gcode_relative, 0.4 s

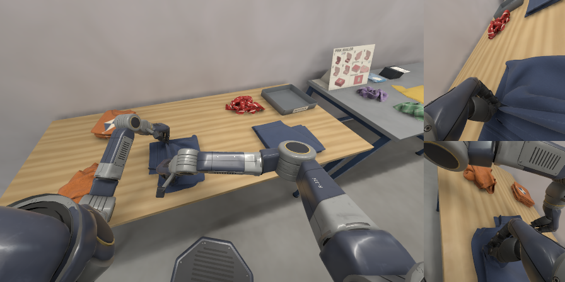R 351 227 871, 1 0 -100, 36 93 0, 0, tips 13 37 125, 21 50 126, 5 53 126, -12 45 121, -28 49 109. L 554 322 871, -1 -1 -100, -93 36 0, 0, tips 11 -46 122, 21 -47 125, 3 -51 126, -13 -47 122, -27 -49 109. Base. Head 9 49. Camera 111 14 1430, 65 10 -75, 15 -99 0

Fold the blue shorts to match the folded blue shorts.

T1 G91 G1 X-2.6 Y6.3 Z-8.7
T2 G91 G1 X-2.9 Y7.2 Z-8.4
